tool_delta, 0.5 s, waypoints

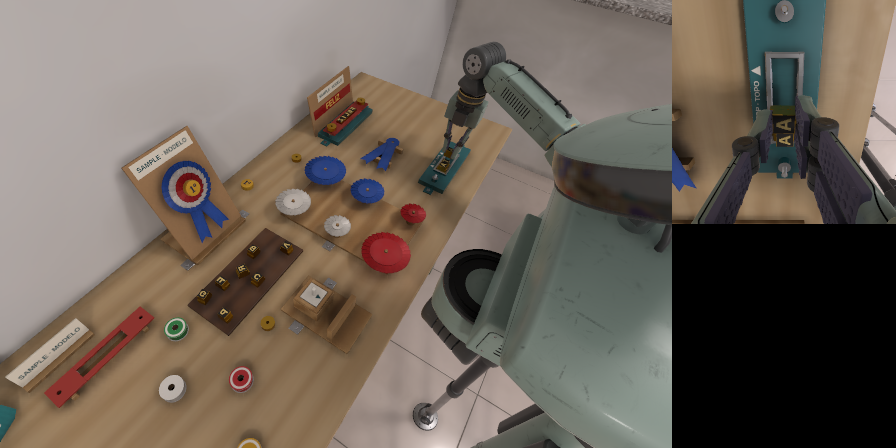R 347 650 802, -1 100 0, 83 0 -55, 19. Base. Camera 1586, 3 78 63, 100 -4 0

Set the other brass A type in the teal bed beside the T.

R507500515500501500495
